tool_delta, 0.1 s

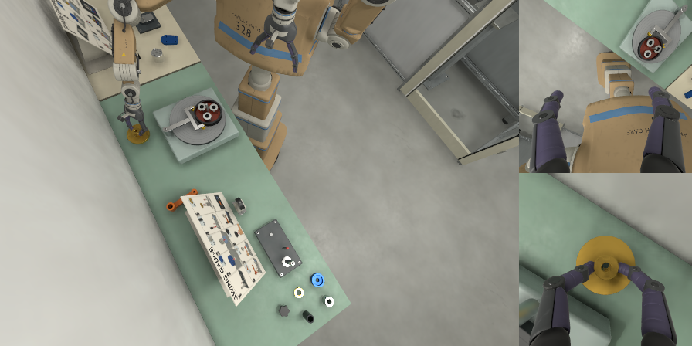R -480 1069 523, -20 91 -35, -87 0 49, 29, tips 0 -22 145, 0 23 146. L 106 613 572, 0 100 0, -92 0 39, 126, tips 0 75 146, 0 -74 147. Base. Camera 1144, 9 95 30, 100 -10 0

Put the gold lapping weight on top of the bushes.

R524496436500500500485t500528487i500460479 L499498500500500500500 B500500500
